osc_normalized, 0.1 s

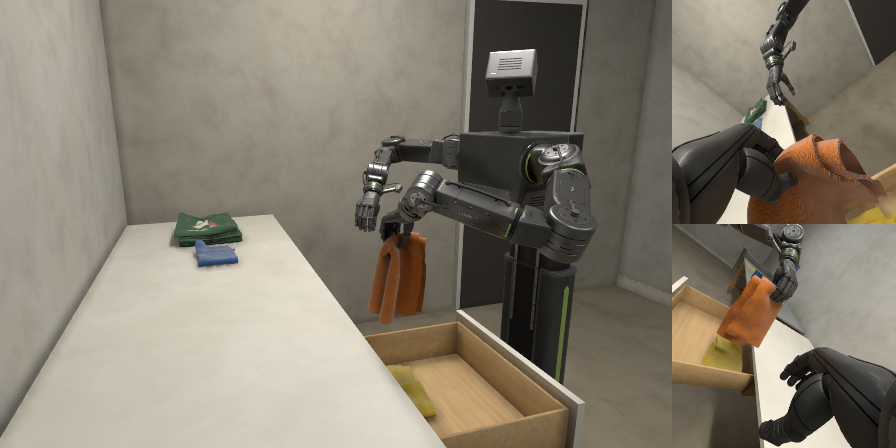R 406 -193 1008, 14 15 -98, 66 72 21, 53, tips 13 7 105, 18 72 105, 3 73 105, -10 73 102, -24 75 92. L 474 89 1039, 0 -17 -98, -2 98 -17, 5, tips 14 -32 103, 18 -51 105, 5 -49 104, -11 -47 103, -23 -46 92. Base. Camera 1062 1063 1372, -38 -89 -24, -92 40 -2

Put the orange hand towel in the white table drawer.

[0.000, 0.000, 0.000, 0.000, 0.000, 0.000, -0.33, 0.000, 0.000, 0.000, 0.000, 0.000, 0.000, 0.000, 0.000, 0.000, 0.000, 0.000, 0.000, 0.000, 0.000, 0.000, -0.050, -0.002, -0.019, 0.000, 0.000, 0.000, 1.00, 0.000, 0.000, 0.000, 0.000, 0.000, 0.000, 0.000, 0.000, 0.000, 0.000, 0.000, 0.000, 0.000, 0.000, 0.000, 0.000, 0.000, 0.000]
